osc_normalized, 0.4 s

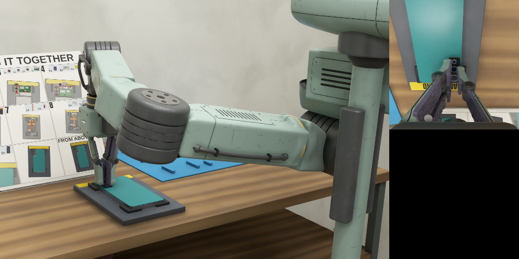R 648 183 44, 0 0 -100, 19 98 0, 7. Base. Camera -332 943 477, 67 -70 -26, -72 -70 3

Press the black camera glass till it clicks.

[-0.074, -0.065, 0.316, 0.000, 0.000, 0.000, 0.19, 0.000, 0.000, 0.000]
